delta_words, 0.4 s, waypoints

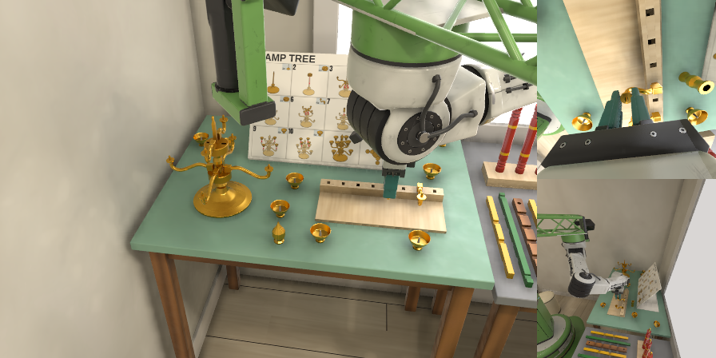R 257 698 904, 1 100 4, 20 -4 98, 20. Base. Camera 765, -2 59 81, 100 4 0

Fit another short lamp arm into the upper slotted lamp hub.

R left 26 up 57 away 6 ccw 7 close 20
